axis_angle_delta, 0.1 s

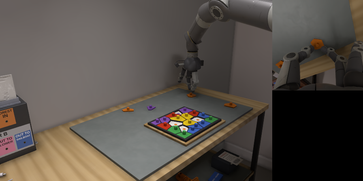R 655 -398 66, 0 0 -100, 72 -70 0, 21, tips 0 -23 176, 30 118 163, 0 21 179, -30 124 157. Base. Camera 136 787 487, 58 -75 -32, -80 -60 -4

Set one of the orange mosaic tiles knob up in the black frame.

position: 0.0 0.1 0.0; rotation: -0.52 -0.85 0.04 0.2; gripper: 2.1; thumb: 0.0 0.0 0.0; index: 0.0 0.7 -0.6; middle: 0.0 0.0 0.0; ring: 0.0 -0.1 0.0
base: 0.0 0.0 0.0
